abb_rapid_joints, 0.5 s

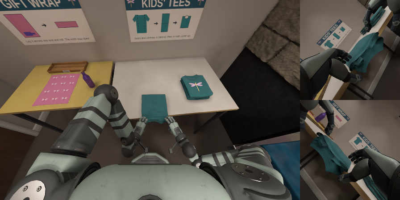R joints 30 52 65 122 -74 14 -152, 366 -119 27, 63 28 -73, 67 28 69, 60, tips 12 3 105, 18 76 105, 3 76 105, -11 76 102. L joints 88 -5 25 128 18 106 -11, 359 35 28, 52 -18 -83, -78 28 -55, 59, tips 13 -3 104, 18 -76 105, 3 -76 105, -11 -76 102. Torso joints 755. Base. Head 0 56. Camera 124 -2 676, 56 0 -83, 0 -100 0
T_ROB_R: MoveAbsJ [30.0,52.0,65.3,121.9,-73.8,13.8,-152.3], vmax, fine, tool0;
T_ROB_R: g_MoveTo 60.5;
T_ROB_R: Set_thumb [12.2,3.0,104.8];
T_ROB_R: Set_index [17.9,76.1,105.3];
T_ROB_R: Set_middle [3.2,76.0,105.2];
T_ROB_R: Set_ring [-10.9,76.4,102.3];
T_ROB_L: MoveAbsJ [88.2,-4.9,24.7,127.7,18.3,106.4,-11.4], vmax, fine, tool0;
T_ROB_L: g_MoveTo 59.5;
T_ROB_L: Set_thumb [12.5,-3.4,104.4];
T_ROB_L: Set_index [17.8,-75.5,105.2];
T_ROB_L: Set_middle [3.1,-75.5,105.2];
T_ROB_L: Set_ring [-11.0,-75.9,102.2];
Set_torso [754.8];
Set_base [0.0,0.0,0.0];
Set_head [0.0,56.1];

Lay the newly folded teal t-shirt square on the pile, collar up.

T_ROB_R: MoveAbsJ [27.3,50.6,68.1,115.0,-73.8,6.4,-147.9], vmax, fine, tool0;
T_ROB_R: g_MoveTo 76.8;
T_ROB_R: Set_thumb [12.2,-5.6,104.8];
T_ROB_R: Set_index [17.9,84.1,105.4];
T_ROB_R: Set_middle [3.1,83.7,105.3];
T_ROB_R: Set_ring [-11.0,84.5,102.3];
T_ROB_L: MoveAbsJ [89.0,-9.7,18.8,124.2,20.3,106.2,-2.5], vmax, fine, tool0;
T_ROB_L: g_MoveTo 74.1;
T_ROB_L: Set_thumb [12.5,3.9,104.4];
T_ROB_L: Set_index [17.9,-82.5,105.3];
T_ROB_L: Set_middle [3.0,-82.5,105.3];
T_ROB_L: Set_ring [-10.0,-82.9,102.3];
Set_base [0.1,0.0,0.0];
